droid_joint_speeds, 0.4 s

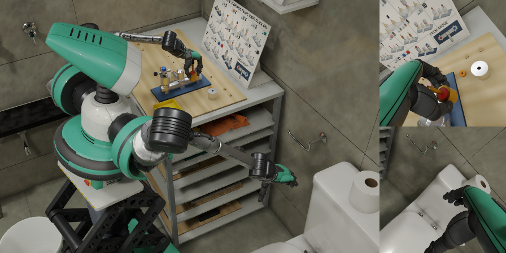R joints 24 147 -51 128 -2 12 124, 362 -468 933, 0 0 -100, 100 0 0, 96, tips 15 -12 123, 21 106 124, 4 106 125, -13 107 122, -28 104 102. L joints 108 57 -95 110 64 -69 58, 567 187 950, 0 1 -100, -100 1 0, 25, tips 14 -24 124, 24 -64 126, 6 -64 125, -10 -43 56, -22 -41 51. Torso joints 202. Base. Camera -407 -1041 2045, 45 59 -67, 77 -63 -4

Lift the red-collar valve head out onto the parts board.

[-0.01, 0.00, 0.00, 0.00, 0.00, -0.01, 0.00, 0.00, 0.000, 0.000, 0.000, 0.000, 0.000, 0.000, 0.000, 0.000, 0.000, 0.000, 0.000, 0.000, 0.000, 0.000, 0.000, -0.05, 0.12, -0.05, 0.02, 0.29, 0.43, -0.78, 0.90, 0.000, 0.000, 0.000, 0.000, 0.000, 0.000, 0.000, 0.000, 0.000, 0.000, 0.000, 0.000, 0.000, 0.000, 0.000, 0.002, 0.000, 0.000, 0.000]
